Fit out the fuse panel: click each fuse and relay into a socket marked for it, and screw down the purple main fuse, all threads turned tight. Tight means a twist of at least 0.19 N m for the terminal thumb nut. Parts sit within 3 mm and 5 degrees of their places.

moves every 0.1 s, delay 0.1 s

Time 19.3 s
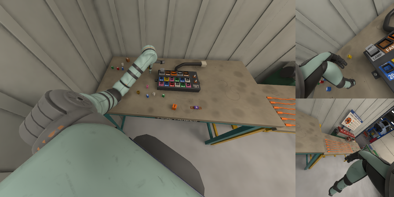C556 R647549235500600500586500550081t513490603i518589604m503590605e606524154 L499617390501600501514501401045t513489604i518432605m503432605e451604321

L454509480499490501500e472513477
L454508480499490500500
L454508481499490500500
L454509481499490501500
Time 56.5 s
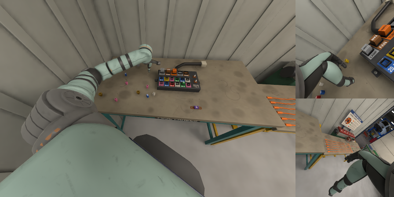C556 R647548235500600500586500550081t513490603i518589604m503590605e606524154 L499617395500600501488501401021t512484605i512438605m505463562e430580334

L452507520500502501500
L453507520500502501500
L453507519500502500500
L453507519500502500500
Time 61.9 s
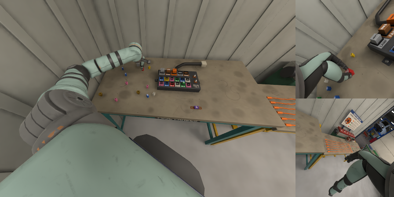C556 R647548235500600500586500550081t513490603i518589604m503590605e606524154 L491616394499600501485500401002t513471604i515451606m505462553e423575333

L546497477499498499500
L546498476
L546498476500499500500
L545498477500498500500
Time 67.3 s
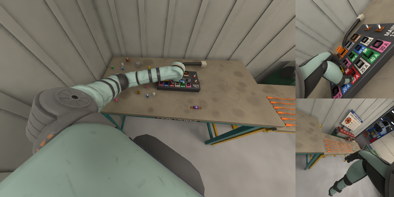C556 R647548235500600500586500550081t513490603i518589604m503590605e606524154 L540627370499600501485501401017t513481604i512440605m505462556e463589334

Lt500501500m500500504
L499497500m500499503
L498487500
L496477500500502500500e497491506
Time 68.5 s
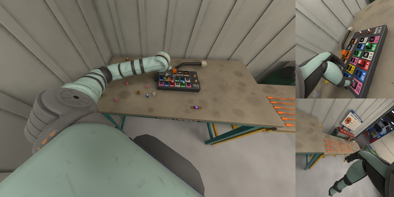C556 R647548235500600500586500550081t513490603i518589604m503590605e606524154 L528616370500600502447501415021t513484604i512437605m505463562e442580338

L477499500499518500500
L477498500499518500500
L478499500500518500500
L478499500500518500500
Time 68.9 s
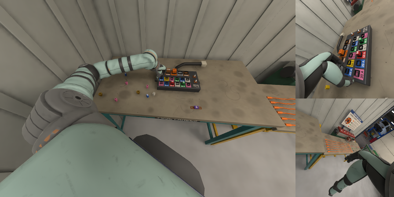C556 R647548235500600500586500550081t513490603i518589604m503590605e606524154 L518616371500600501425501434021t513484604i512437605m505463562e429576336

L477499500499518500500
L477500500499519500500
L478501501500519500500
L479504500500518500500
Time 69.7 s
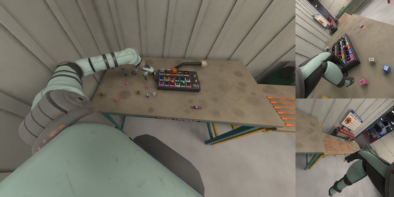C556 R647548235500600500586500550081t513490603i518589604m503590605e606524155 L501620371501600500401501485021t513484604i512437605m505463562e416570331

L491517499500517500500
L493516499500516500500
L496509499500510500500
hold
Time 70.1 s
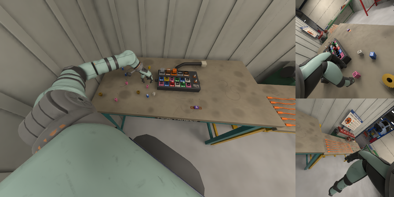C556 R647548235500600500586500550081t513490603i518589604m503590605e606524154 L497628371501600500401501511021t513484604i512437605m505463562e418575331

hold
L499507498501498501500t500498500i500503500
L499515497501497501500t500496500i500505500
L500514498t500496500i500505500
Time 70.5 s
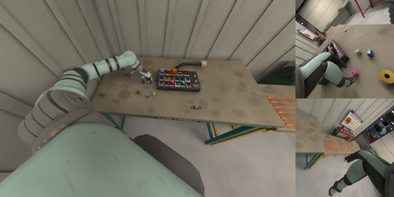C556 R647548235500600500586500550081t513490603i518589604m503590605e606524154 L497631371500600500401500513021t513484604i512438605m505463562e419576331

L500510499t500496500i500506500
L499505499t500497500i500506500
L499501499t500497500i501506500
Lt500497500i501506500
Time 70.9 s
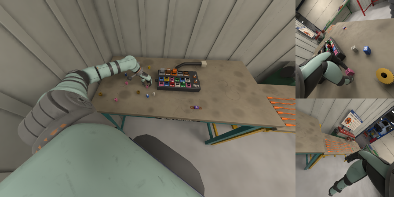C556 R647548235500600500586500550081t513490603i518589604m503590605e606524154 L497636370500600500401500511013t513479604i513445606m505463562e419579330

Lt500496500i501506500
Li500506500
Lt499496500i500506500
Lt500496500i501506499
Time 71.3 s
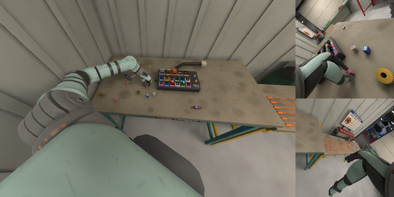C556 R647548235500600500586500550081t513490603i518589604m503590605e606524155 L497636370500600500401500511006t513476604i514452606m505463562e419579330

Lt500498499
Lt501492498i502509496m500500499
L499498499t502487496i502513495m500500497
L499490499t502486496i502512495
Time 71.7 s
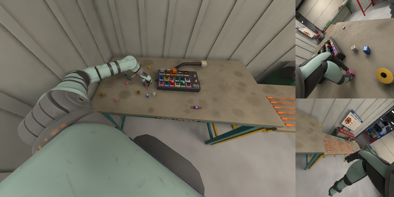C556 R647548235500600500586500550081t513490603i518589604m503590605e606524155 L497636370500600500401500511004t513476604i514455606m505463562e419579330

L500482499500499500500t502485496i502513495m500500497
L500478499500496500500m500500497
L499476499500492500500
L499479500500488500500t502487496i501514494m500500497
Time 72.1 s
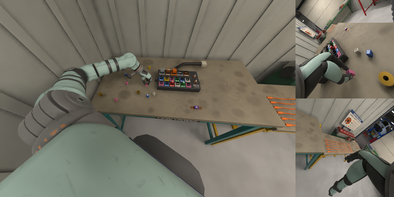C556 R647548235500600500586500550081t513490603i518589604m503590605e606524154 L497630370500600500400500508003t513474604i515454606m505463558e417575330

L500483500500484500500
L501485499500482500500
L501486499500482499500m500500498
L503486500500483500500
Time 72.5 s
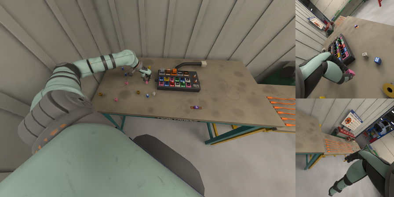C556 R647548235500600500586500550081t513490603i518589604m503590605e606524155 L497622370499600500401499485003t513474604i514454606m506463555e413569330

L505487500500483500500
L508489500500482500500
L510490500500482500500
L511492499500482500500
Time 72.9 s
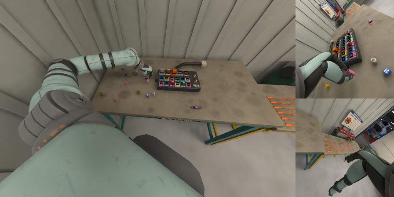C556 R647548236500600500586500550081t513490603i518589604m503590605e606524155 L500617371499600500409499459003t513474604i514455606m506463554e413565331

L513495499500482500500
L513497500500483499500
L513497500500483499500
L513498500500482500500
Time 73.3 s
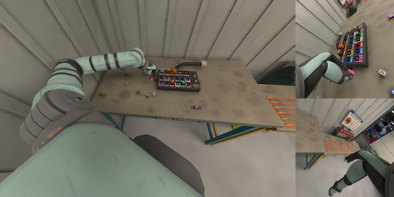C556 R647548236500600500586500550081t513490603i518589604m503590605e606524155 L505615371500600500423500436003t513474604i514455606m506463554e417568333

L513499500500482500500
L513499500500482500500
L513499500500482500500
L513499500500482500500
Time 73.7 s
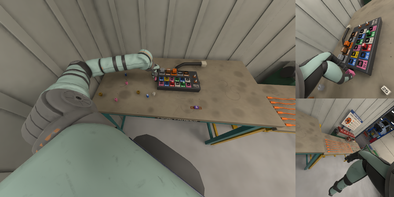C556 R647548235500600500586500550081t513490603i518589604m503590605e606524155 L511615371499600500444499417003t513474604i514455606m506463554e425572336

L513500499501482500500
L513501500501483500500
L512503500500483500500
L511504500500482500500
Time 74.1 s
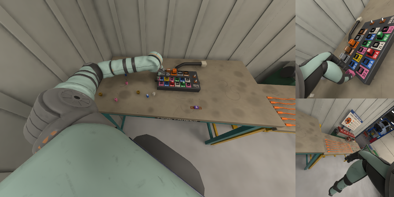C556 R647548235500600500586500550081t513490603i518589604m503590605e606524155 L517616372500600500468500405003t513474604i514455606m506463554e436577338

L510505500500483500500
L505504499500490500500
L501500499
hold
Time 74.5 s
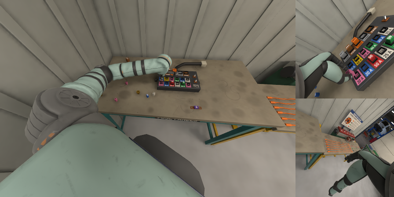C556 R647548235500600500586500550081t513490603i518589604m503590605e606524154 L522618372499600499491499400003t513474604i514455606m506463554e445580339

hold
L498505502501497500500
L498511503502495500500
L499510502
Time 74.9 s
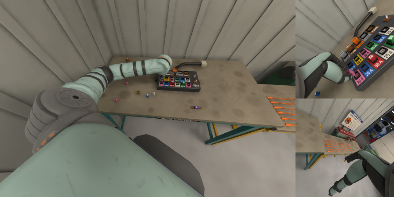C556 R647548235500600500586500550081t513490603i518589604m503590605e606524154 L522619372499600500493500400003t513474604i514455606m506463554e446581339

L499508500501499500500
L499506500
L499504500
L498503499
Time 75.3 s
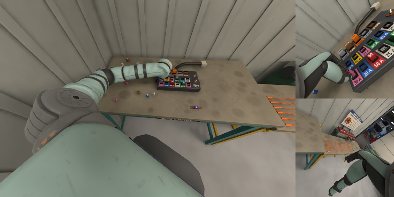C556 R647548235500600500586500550081t513490603i518589604m503590605e606524154 L522624373499600502496502400003t513474604i514455606m506463554e446583337

L498504499
L499504500
hold
hold
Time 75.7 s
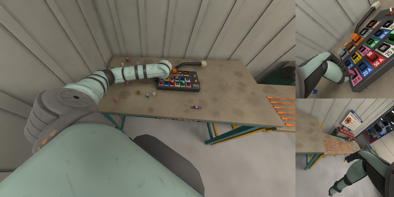C556 R647548236500600500586500550081t513490603i518589604m503590605e606524155 L522625373499600502496502400003t513474604i514455605m506463554e446583338

Lt503482494i503516493m500499499
L500504499t504472488i505525486m500499500
L500507499t505467483i507530481
L499511499t505467483i507531480
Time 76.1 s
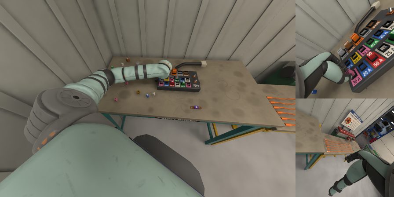C556 R647548236500600500586500550081t513490603i518589604m503590605e606524155 L522625373499600502496502400003t513474604i514455605m506462553e447584338

L498513500499500500500i507532480m500500499
L498515500t504469484i507533479
L499512500
L499511500
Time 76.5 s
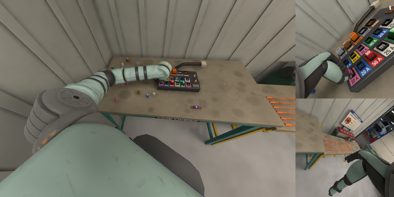C556 R647548236500600500586500550081t513490603i518589604m503590605e606524156 L522627374500600502496502400002t513472604i514455606m506462553e447585338

L499505501
L499499501
L499498501
hold
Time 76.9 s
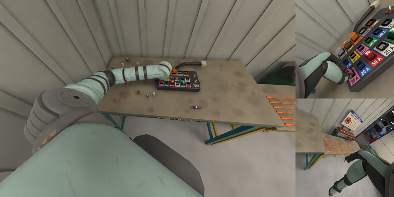C556 R647548236500600500586500550081t513490603i518589604m503590605e606524155 L522627373500600501496501400002t512473603i514454606m506462553e447584337

hold
hold
Lt502483494i503518492
Lt500501500i500501500
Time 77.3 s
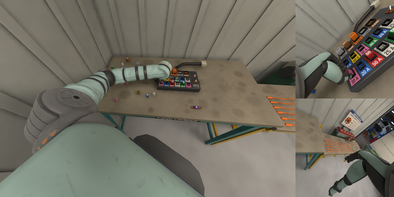C556 R647548235500600500586500550081t513490603i518589604m503590605e606524155 L522627373499600501496501400002t512473604i514455606m506462552e447584337

Li500499500
Lt500501500i500499500
Lt500501499i500499499
Lt500502499i500498499
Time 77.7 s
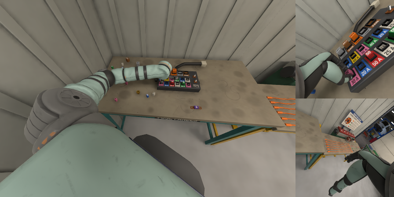C556 R647548235500600500586500550081t513490603i518589604m503590605e606524155 L522627373499600501496501400006t512476604i514453606m506462552e447584337

Lt500507500i499488499m500501504
L498498499t501512501i499483500m500501503
Lt500508501i499487500m500501506
Lt500503501m500500505
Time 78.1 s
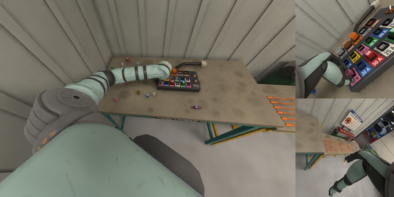C556 R647548235500600500586500550081t513490603i518589604m503590605e606524154 L522627373499600501496501400020t513484604i513440605m506463555e446584337

Lt500499500i500499500m500500505
Lm500500504
L499493499
L499482499500501500500
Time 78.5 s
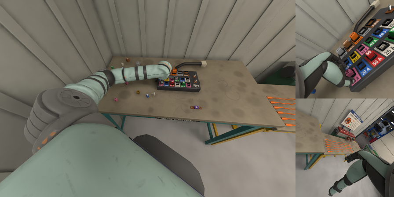C556 R647548235500600500586500550081t513490603i518589604m503590605e606524154 L522626373499600501496501400022t513485604i513437605m506463562e446584337

L498479498500505500500
L497485496500512500500
L496489495500517500500
L494491495500518500500
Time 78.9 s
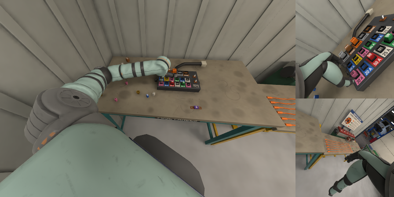C556 R647548235500600500586500550081t513490603i518589604m503590605e606524154 L521619372499600501483501401022t513485604i513437605m506463562e444581338

L494493494500518499500
L494494493499518499500
L494495492499518500500
L494496492500518500500
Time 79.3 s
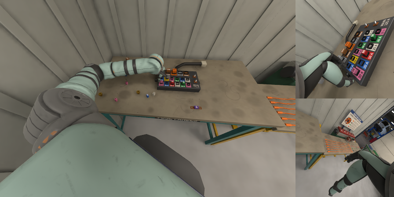C556 R647548235500600500586500550081t513490603i518589604m503590605e606524154 L519617369500600501456501410022t513485604i513437605m506463562e435577338

L493498492500517500500
L493499492499517500500
L493499491499518500500
L493498491500518499500
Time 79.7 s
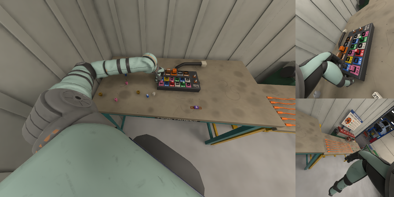C556 R647548235500600500586500550081t513490603i518589604m503590605e606524155 L517616365500600501433501425022t513485604i513437605m506463562e428574336

L494498492500518499500
L494499492500518500500
L493500492500518500500
L493500491499518500500
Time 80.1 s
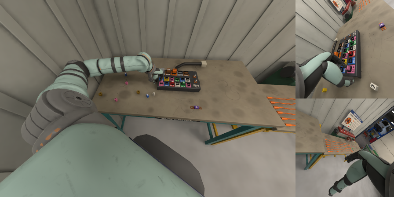C556 R647548235500600500586500550081t513490603i518589604m503590605e606524155 L514616362501600501415501447022t513485604i513437605m506463562e422570335

L494501492499517500500
L494502492500518500500
L494503492500518500500
L494504493500518500500
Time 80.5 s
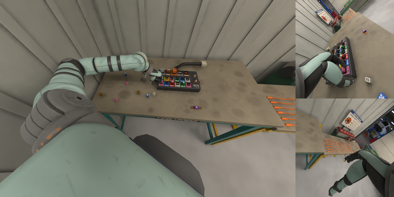C556 R647548235500600500586500550081t513490603i518589604m503590605e606524155 L512617358501600501404501472022t513485604i513437605m506463562e419568334

L495505494500518500500
L496506494500518501500
L496507495500518501500
L496507495500518500500
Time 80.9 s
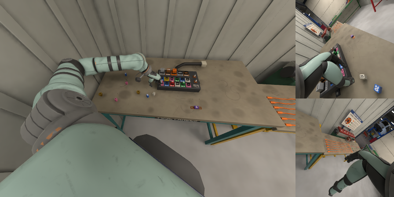C556 R647548235500600500586500550081t513490603i518589604m503590605e606524155 L510620356500600500400500500022t513485604i513437605m506463562e418568334

L497508496500518500500
L498508497500518500500
L498508497500518500500
L498508498500518500500
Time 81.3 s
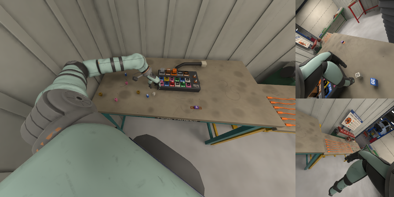C556 R647548235500600500586500550081t513490603i518589604m503590605e606524155 L509625354501600500404501527022t513485604i513437605m506463562e421571334

L498508498500518500500
L498509498500517501500
L498507498500513501500
L499501499500506500500
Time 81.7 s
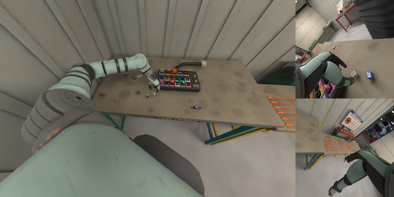C556 R647548235500600500586500550081t513490603i518589604m503590605e606524154 L508629354500600500414500552022t513485604i513437605m506463562e426574335

L499499499
hold
hold
L499507499501499500500t500495500i500505500
